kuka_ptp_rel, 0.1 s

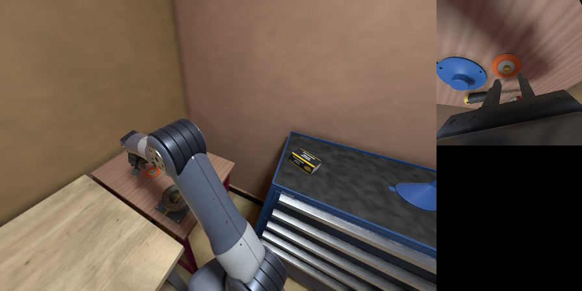R joints -26 45 65 -13 52 -145, 629 233 54, 36 -2 -93, 5 100 0, 38. Torso joints 476. Base. Camera 20 121 612, 71 -30 -64, -39 -92 0

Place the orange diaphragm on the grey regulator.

PTP_REL {A1 -0.02, A2 0.41, A3 0.76, A4 -0.21, A5 -1.13, A6 0.35}
